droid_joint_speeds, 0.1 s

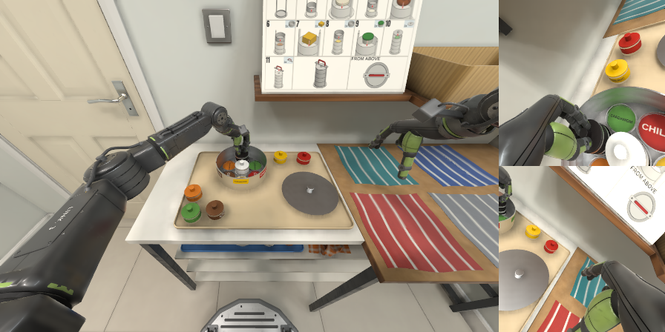R joints 60 74 -28 117 -105 93 -146, 436 -362 1000, 0 0 -100, 100 0 0, 96, tips 15 -12 123, 23 106 124, 6 106 125, -10 40 66, -21 39 60. L joints 81 14 -74 56 73 -60 1, 660 33 851, 0 1 -100, -79 62 1, 8, tips 14 -36 125, 24 -59 125, 6 -58 126, -10 -43 56, -22 -42 51. Torso joints 309. Base. Head 0 43. Camera 105 -2 1283, 73 0 -68, 0 -100 0

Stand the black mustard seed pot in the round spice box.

[0.00, 0.00, 0.00, 0.00, 0.00, 0.00, 0.00, 0.00, 0.000, 0.000, 0.000, 0.000, 0.000, 0.000, 0.000, 0.000, 0.000, 0.000, 0.000, 0.000, 0.000, 0.000, 0.000, 0.01, -0.08, 0.11, -0.25, 0.27, -0.11, -0.71, 1.00, 0.000, 0.000, 0.000, 0.000, 0.000, 0.000, 0.000, 0.000, 0.000, 0.000, 0.000, 0.000, 0.000, 0.000, 0.000, 0.000, 0.000, 0.000, 0.00, 0.00, 0.00]
